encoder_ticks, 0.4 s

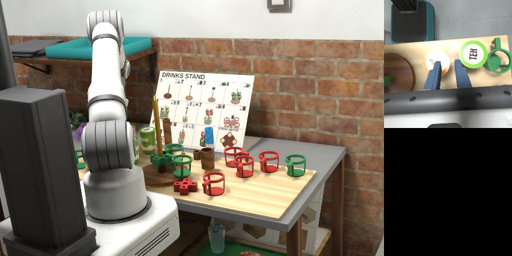R joints -38 50 75 17 81 29, 462 401 159, -51 -3 -86, -6 100 0, 23. Torso joints 538. Camera -749 -794 714, 78 54 -32, 54 -84 -8
1611,2622,2898,2242,2972,2372,23,538

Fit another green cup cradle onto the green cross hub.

1507,2678,2812,2290,2971,2464,23,538
